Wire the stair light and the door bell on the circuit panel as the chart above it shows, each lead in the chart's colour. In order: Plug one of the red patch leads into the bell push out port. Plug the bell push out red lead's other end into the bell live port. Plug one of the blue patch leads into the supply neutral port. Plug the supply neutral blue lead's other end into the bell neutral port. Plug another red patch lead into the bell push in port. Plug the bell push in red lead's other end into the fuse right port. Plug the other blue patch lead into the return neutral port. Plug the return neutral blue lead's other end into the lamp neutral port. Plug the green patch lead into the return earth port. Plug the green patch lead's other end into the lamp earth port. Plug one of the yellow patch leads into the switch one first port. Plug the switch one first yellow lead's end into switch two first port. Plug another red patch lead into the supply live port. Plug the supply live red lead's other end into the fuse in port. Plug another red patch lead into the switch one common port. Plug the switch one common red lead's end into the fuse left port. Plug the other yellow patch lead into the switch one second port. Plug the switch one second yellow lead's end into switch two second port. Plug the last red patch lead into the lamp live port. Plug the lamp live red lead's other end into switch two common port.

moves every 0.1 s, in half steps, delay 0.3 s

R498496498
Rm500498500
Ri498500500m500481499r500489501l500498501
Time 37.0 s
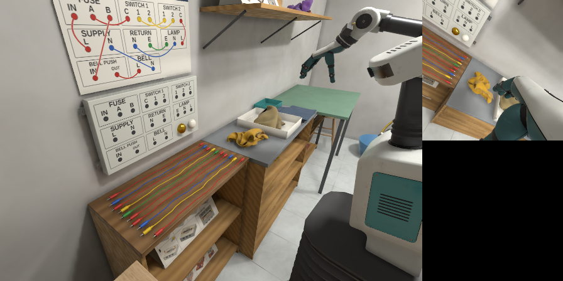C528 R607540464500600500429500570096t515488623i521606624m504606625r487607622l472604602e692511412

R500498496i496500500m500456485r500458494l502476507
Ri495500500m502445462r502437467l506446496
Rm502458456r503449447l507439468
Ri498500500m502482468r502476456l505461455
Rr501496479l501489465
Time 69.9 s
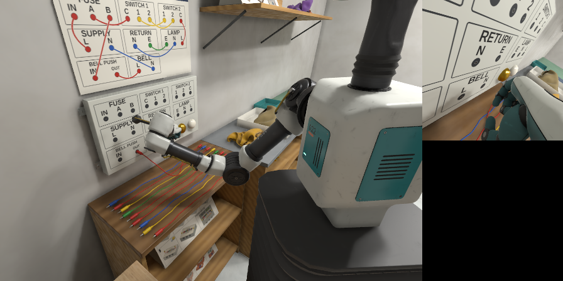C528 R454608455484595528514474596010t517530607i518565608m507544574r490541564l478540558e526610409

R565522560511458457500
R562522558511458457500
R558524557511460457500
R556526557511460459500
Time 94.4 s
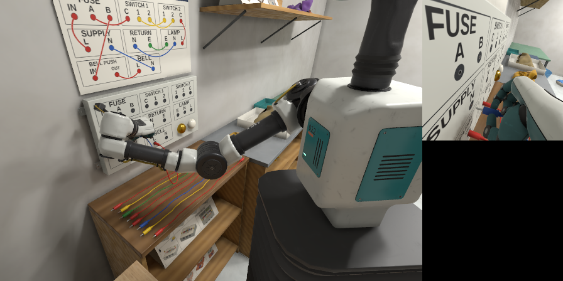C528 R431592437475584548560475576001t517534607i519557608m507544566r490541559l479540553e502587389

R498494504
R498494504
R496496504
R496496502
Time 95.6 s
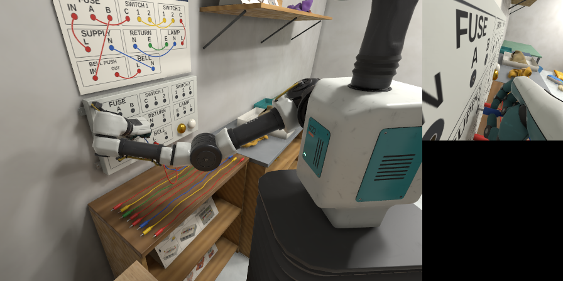C528 R429592439478584550566475571001t517534606i519557608m507544566r490542559l479540553e498581390

R496494502502508502500t504519489i504483489
R496494504m500500499r500501499l500500499
R495496505
R495496507i504483489
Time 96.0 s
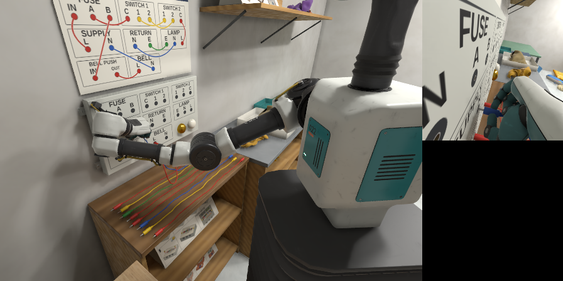C528 R428592439479583551568475569001t516535606i519556608m507545564r490542557l478541552e497579390

R495494505r500500499
R493494507
R491496509
R491496509
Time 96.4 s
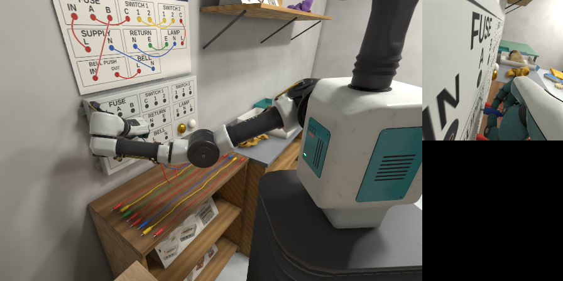C528 R427592440479583552569475568000t517535606i519556608m507545563r490543557l478541551e496578391

R491496509
hold
hold
hold
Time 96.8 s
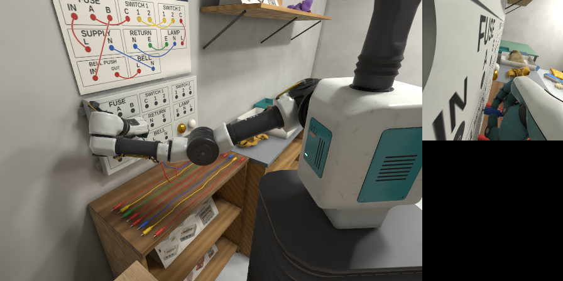C528 R426592441479583552569475568000t516535606i519556608m507545563r490543556l478541551e495576391

hold
hold
hold
hold
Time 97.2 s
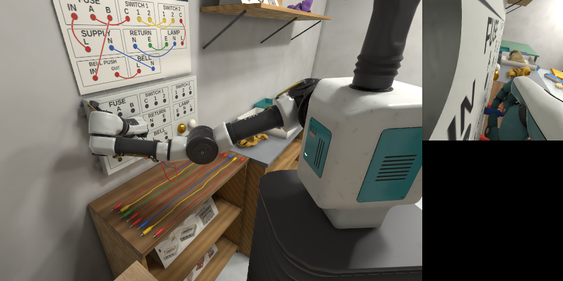C528 R426592441479583552569475568000t516535606i519556608m507545563r490543556l478541551e495576391

R502496500t503511494i502490494
R504494496t500501500i500499500
Rt500498500i500502500
R505492495t500496500i500504500
R510484487500500502500t500493500i499508499m500499502r500499502l500500501
R517472478500496502500t501493501i499508499m500499506
R529458477502486500500t501498500i499505499r500498506l501498505
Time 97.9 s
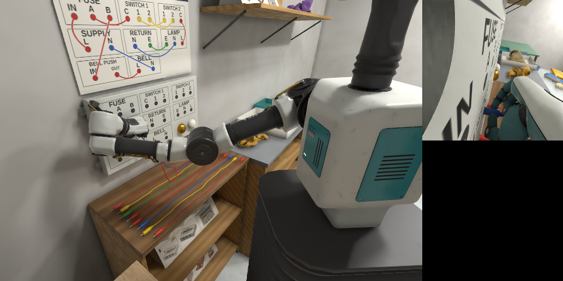C528 R426592441479583552569475568002t516534606i518557609m507545563r490543556l478541551e496576391

R542452487505474495500i500501500m500500506r500499504l501499503
R555464513506464485500m500500505l501497504
R562486536507458473500t501501500m500500504r500500502l501498503
R568508552508456463500r500500502l501499503
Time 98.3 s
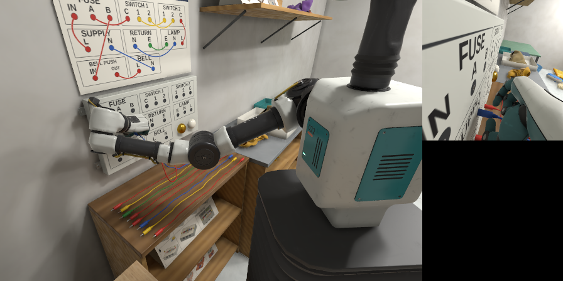C528 R428587438476583551566476571013t516527607i517565608m507543568r490541559l478541553e498581389

R570520557509456461500m500500501r500500502
R570530559507456459500r500500502
R570536559507458457500r500500502l500501501
R567542560507460457500
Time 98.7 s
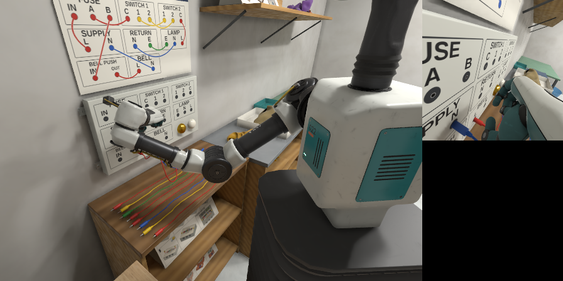C528 R442585445478585547534462586011t517529606i518565608m507543573r490541563l479538558e512600396

R565544560507460457500m500500501
R565548562507460457500r500499501l500500501
R563548560509460457500
R561550560509462455500
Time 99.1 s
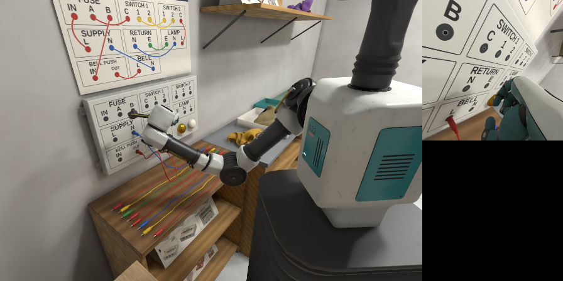C528 R454592456488588545500454589010t518529606i518565608m507543574r490541565l479539559e524609406

R559550559507462457500
R557552559507462455500
R554554557507462455500
R547556558507462455500
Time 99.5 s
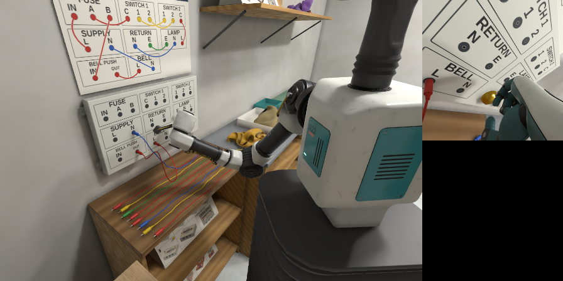C528 R467603469502587549461456581010t518529606i518565608m507543574r490540566l479539560e544614425

R543558562505464454500
R536564567505464454500
R530570570505464456500
R522580565504470466500
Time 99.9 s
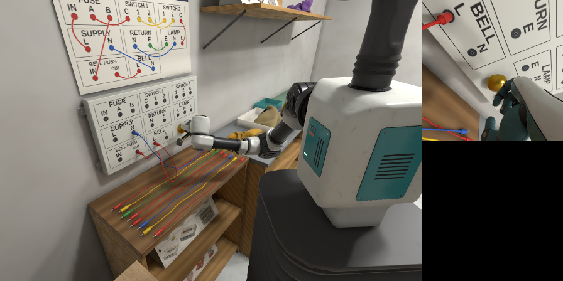C528 R479614481515582556429470564010t518529606i518565608m507543574r490540566l479539560e565605448

R518584552501480478500
R510576531499490490500
R505560513
R500534500
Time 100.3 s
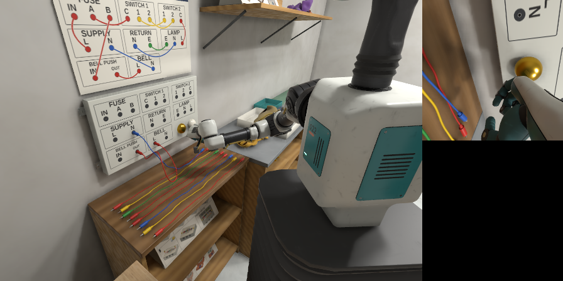C528 R486629496524573564410492544010t518529606i518565608m507543574r490540566l479539560e576589462

hold
R500498498
hold
hold
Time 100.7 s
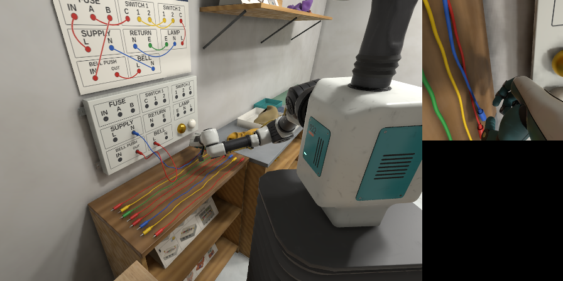C528 R487642500525572564408497540010t518529606i518565608m507543574r490540566l479539560e577596457

R502506504511500495500
R503516508519500492500
R506526515515502494500
R510524521508500497500
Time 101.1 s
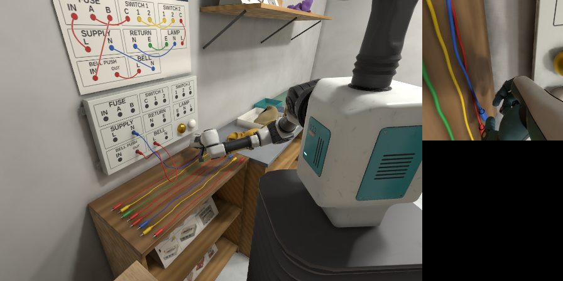C528 R487642500525572565408496540010t518529606i518565608m507543574r490540566l479539560e577597456

R511516523504500498500
R512504522
R505500509
R500500496
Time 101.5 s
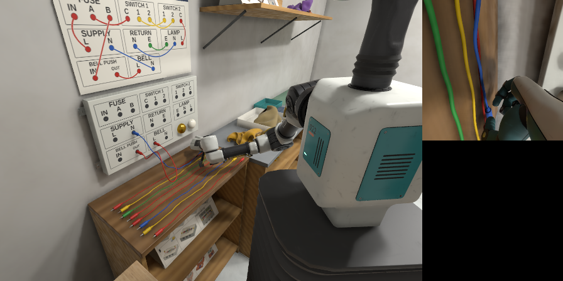C528 R489647504528565570408496540010t518529606i518565608m507543574r490540566l479539560e576601452

R497502490
R497502492t501500501
Rt502500501
hold
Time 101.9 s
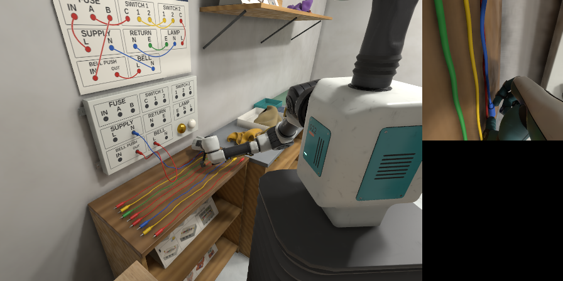C528 R490648506528564571408496540010t516529606i518565608m507543574r490540566l479539560e576601452

hold
Rt504500500
Rt503505500i501495500
Rt502505500i500495500
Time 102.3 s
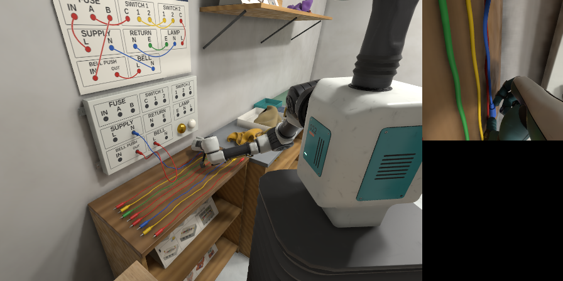C528 R489648506528564571408496540010t515529606i518565608m507543574r490540566l479539560e576601452

Ri500495500
Rt502498500i500495500
Ri500495500
Ri501495500
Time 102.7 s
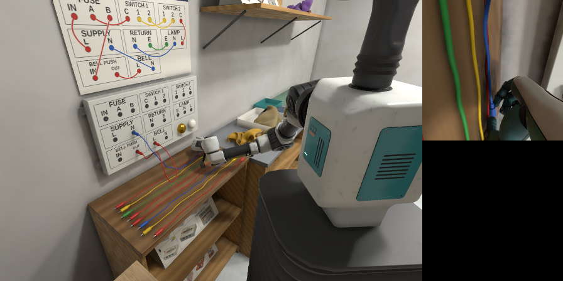C528 R490648506528564571408496540006t515531606i518561608m507543574r490540566l479539560e576601452

R500500496i501495500
Ri501495499
Ri500495499
Rt502501500i500498499
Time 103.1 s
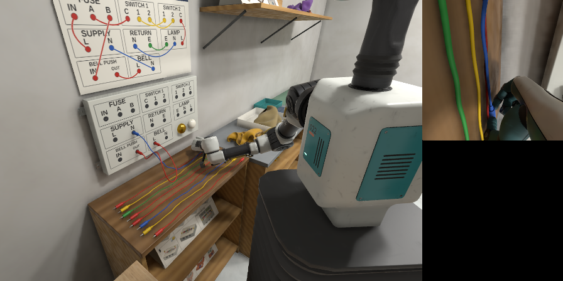C528 R489648506528564571408496540005t515530606i518556608m507543574r490540566l479539560e576601452

Rt502504499i500497498m500500498r500501498l500500498
Rt502507498i501494497m500500497r500500497l501500497
R500492498i501493496m500500497r500500497
R500476500t503506497m500500497r500500497l501501497
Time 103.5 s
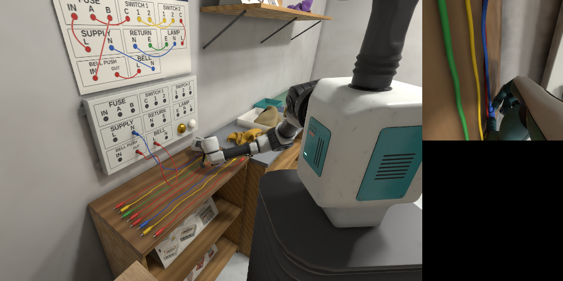C528 R489648505528564571408496540004t516530606i519553608m507543574r490540566l479539560e576601452

R498450498t502506496i502491495m500500497r500500497
R497424492500496498500t501505497i502493496m500500497r500500497l501500498
R489414475503486488500t500503498i501494498m500500497r500500497l500500498
R481416453505472476500i500494497m500500497r500501498
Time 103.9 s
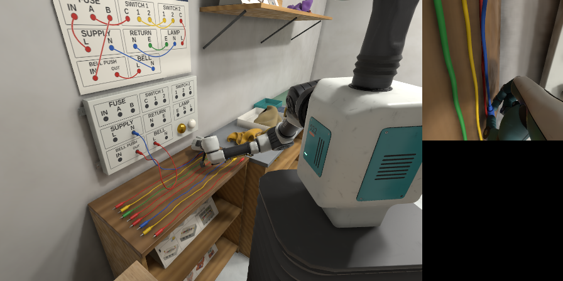C528 R490646505528565571408496540002t517532607i519555609m507543571r490540563l479539557e576600453

R473426436508462469500l500501499
R472440430508456465500t500503497m500501499
R472452430508456465500t500504497i501493496r500501499
R472456430508454465500t500503497m500501499l500501499
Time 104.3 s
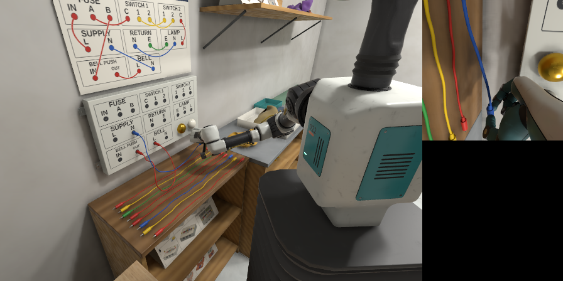C528 R487631501526561575405503530002t518533608i519555609m507543567r490540560l479540554e577589462

R474462430506454466500i501494497
R476464431506452466500m499500500l500500501
R476468435506454468500i501493496l500500501
R475472437508454469500t500504497
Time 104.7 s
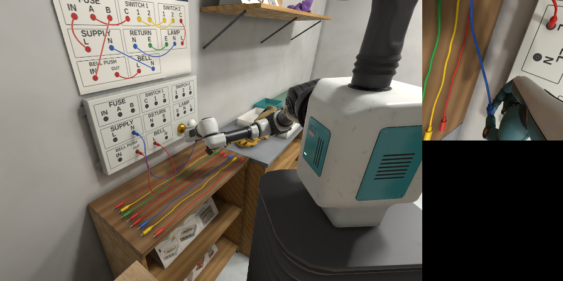C528 R481619486513551585404529497002t518533608i519555609m507545566r490542559l479541553e574590462

R473474440508452469500i502492496m500500499r499501499l500500499
R470476444506452468500t500505496i502492495m500500498r499501498l500500498
R463480451506452468500t500506496i502491495l500501498
R457486459506452470500m500501498
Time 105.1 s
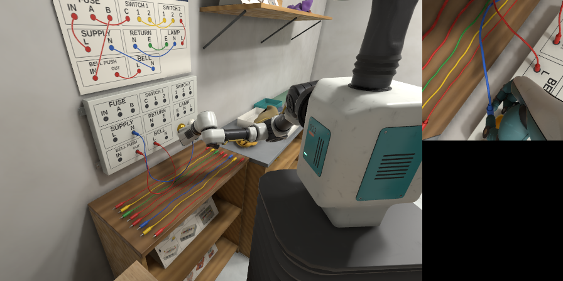C528 R476614475497546589416547473002t518533608i519555609m506544566r490542558l478541554e570596457

R446496478505458474500r500501499
R436506500505466478500
R437510521504478486500
R452510533
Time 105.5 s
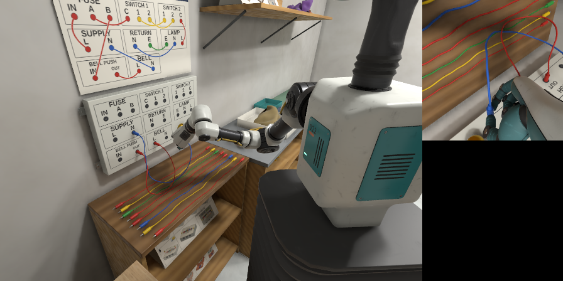C528 R468611465477545586441564451002t518533608i520554609m506545564r490542557l478542552e560604448

R472504529500498500500
R490500515
Rt500505496l500500499
Rt500503497i500493496
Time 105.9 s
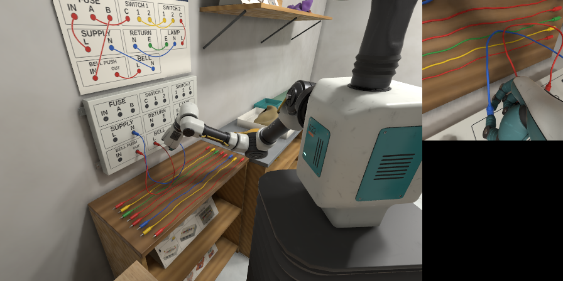C528 R455613469468547583458571444002t518533608i520554609m506545563r490543556l478542551e548605443

Rt500502498i500494497m500499502r500499501l501499501
Rr500499502l501499502
Rm500499503
Rr500499502l501499502
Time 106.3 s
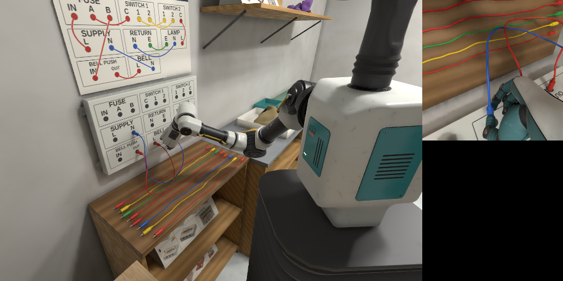C528 R454613470468547582457570443002t518533608i519555609m506545563r490543556l478542551e548604443

R500496498500498500500t500504497i501493496
R494494499498490498500r500501500l501500500
R490494501496484496500m500500499r500501499l500501499
R490496503496488498500m500501498r500501498
